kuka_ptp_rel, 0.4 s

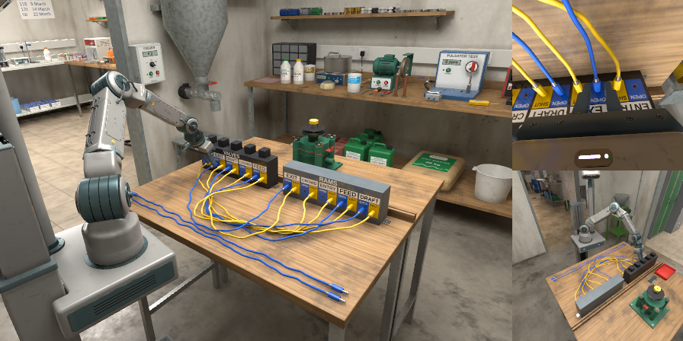R joints -61 51 -40 91 41 24 -2, 628 345 70, 47 8 -88, -15 99 1, 23. Torso joints 492. Base. Camera -186 -860 664, 61 68 -41, 73 -68 -4

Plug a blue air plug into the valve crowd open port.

PTP_REL {A1 1.82, A2 -11.51, A3 9.31, A4 11.25, A5 -2.48, A6 -7.22, A7 -13.47}
SET_base({forward -0.3, left 0.0, turn_left 0.04})
